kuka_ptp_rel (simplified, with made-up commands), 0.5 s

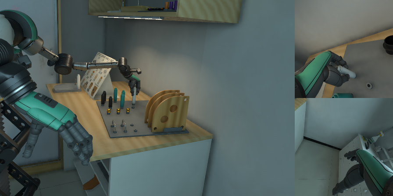R joints -4 54 42 103 64 -87 -12, 401 -548 1035, 0 0 -100, 100 0 0, 96, tips 15 -12 123, 21 106 124, 4 106 125, -13 107 122, -28 104 102. L joints 44 37 -25 68 11 -76 58, 618 456 887, 2 3 -100, -63 -78 -4, 15, tips 15 -31 124, 24 -60 125, 6 -62 126, -9 -40 60, -21 -40 54. Torso joints 300. Base. Camera 520 -1007 1303, 12 95 -29, 99 -10 8

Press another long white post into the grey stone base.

R: PTP_REL {A1 -0.12, A2 -0.16, A3 -0.01, A4 0.05, A5 -0.10, A6 0.10, A7 -0.06}
L: PTP_REL {A1 -1.41, A2 4.83, A3 2.14, A4 9.56, A5 3.15, A6 -7.49, A7 -0.80}
L: GRIP(0.0)
L: SET_ring({ring_x -0.9, ring_y -1.6, ring_z -2.0})
L: SET_little({little_x -0.3, little_y -0.8, little_z -1.1})
SET_torso({t1 1.3})
